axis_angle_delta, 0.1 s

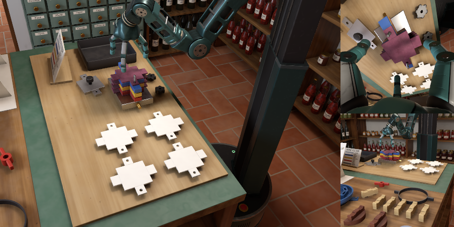R 502 73 177, 1 0 -100, -83 56 -1, 130, tips 0 -74 153, 63 37 153, -63 37 153. Base. Camera 363 1169 856, -3 -76 -65, -100 -1 6

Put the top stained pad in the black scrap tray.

position: -1.5 0.3 -0.9; rotation: -0.01 0.60 -0.80 1.5; gripper: 13.4; thumb: 0.0 -0.1 0.0; index: 0.2 0.1 0.0; middle: -0.2 0.1 0.0
base: 0.0 0.0 0.0
